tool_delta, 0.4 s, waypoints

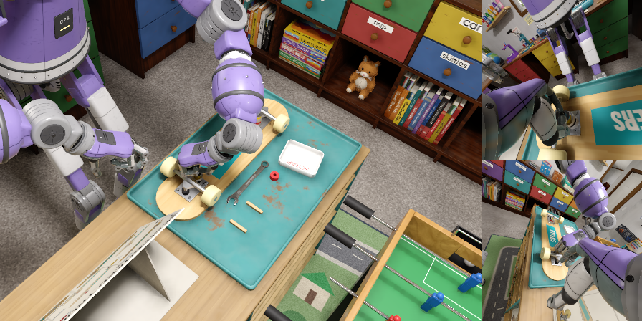R -198 789 566, 0 100 0, 92 0 40, 74, tips 15 2 124, 23 91 125, 6 91 125, -10 40 66. L -32 902 639, 1 100 1, 98 -1 -19, 1, tips 18 -34 106, 19 -57 108, 6 -43 71, -10 -40 62. Base. Camera 967, 7 79 60, 100 -9 0

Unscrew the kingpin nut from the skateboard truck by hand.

R500500500500500500501t500500500i500500500m500500500r500500500 L502504501500499394499t500492496i501509496m500500495r500500496 B500500500
